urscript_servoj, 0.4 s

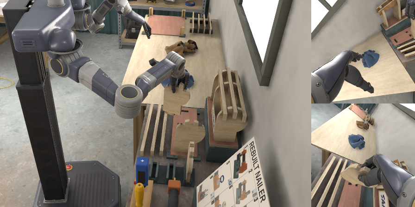R joints 38 80 -85 85 94 -58 -23, 526 -59 995, 0 2 -100, 40 92 2, 10, tips 16 34 124, 21 59 126, 4 58 125, -12 57 122, -28 55 109. L joints -104 -67 130 131 69 -107 34, 372 287 1104, 0 0 -100, -100 0 0, 96, tips 15 12 123, 21 -106 124, 4 -106 125, -13 -107 122, -28 -104 102. Torso joints 612. Base. Camera 290 -1307 1816, 10 81 -58, 99 -10 3
servoj([0.6557, 1.3894, -1.4840, 1.4841, 1.6405, -1.0196, -0.4100]) # right
rq_move(229) # right
set_thumb([0.016, 0.034, 0.124]) # right
set_index([0.021, 0.059, 0.126]) # right
set_middle([0.004, 0.058, 0.125]) # right
set_ring([-0.012, 0.057, 0.122]) # right
set_little([-0.028, 0.055, 0.109]) # right
servoj([-1.8169, -1.1614, 2.2753, 2.2823, 1.1992, -1.8646, 0.5901]) # left
rq_move(0) # left
set_thumb([0.015, 0.012, 0.123]) # left
set_index([0.021, -0.106, 0.124]) # left
set_middle([0.004, -0.106, 0.125]) # left
set_ring([-0.013, -0.107, 0.122]) # left
set_little([-0.028, -0.104, 0.102]) # left
set_torso([0.612])
set_base([0.000, 0.000, 0.0000])

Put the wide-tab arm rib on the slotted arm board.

servoj([0.2779, 1.3645, -1.3795, 0.9369, 1.8179, -1.1474, -0.9200]) # right
rq_move(255) # right
set_thumb([0.014, 0.054, 0.116]) # right
set_index([0.020, 0.047, 0.121]) # right
set_middle([0.004, 0.055, 0.124]) # right
set_ring([-0.012, 0.054, 0.121]) # right
set_little([-0.028, 0.055, 0.110]) # right
servoj([-1.8166, -1.1628, 2.2790, 2.2826, 1.2033, -1.8664, 0.5910]) # left
set_base([0.000, 0.000, 0.0005])
